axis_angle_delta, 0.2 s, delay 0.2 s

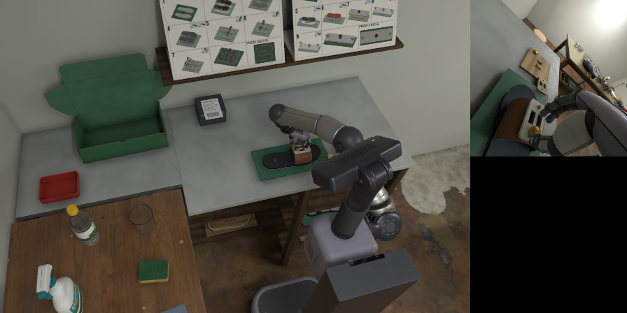R 493 -54 106, 0 0 -100, -37 -93 0, 27, tips 13 20 104, 20 59 105, 5 61 106, -9 35 48. Base. Camera -339 448 1274, 57 -17 -80, -26 -97 2

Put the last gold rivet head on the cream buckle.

position: 1.0 -11.0 1.1; rotation: 0.00 0.01 1.00 42.3; gripper: 4.0; thumb: -0.1 -0.6 0.0; index: 0.0 0.7 0.0; middle: 0.0 0.5 -0.1; ring: 0.1 -0.1 0.7
base: 0.0 0.0 0.0
